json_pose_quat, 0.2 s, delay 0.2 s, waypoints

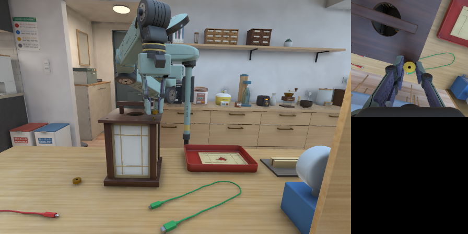R 813 66 1060, 0 0 -100, -41 91 0, 24. Base. Camera 1322 183 1159, -97 -10 -24, -11 99 3
{"arm": {"position": [0.813, 0.066, 1.060], "rotation": [0.002, -0.207, 0.978, 0.000], "gripper": 0.024}, "base": [0.000, 0.000, 0.000]}

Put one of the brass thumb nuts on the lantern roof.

{"arm": {"position": [0.814, 0.066, 1.051], "gripper": 0.000}}
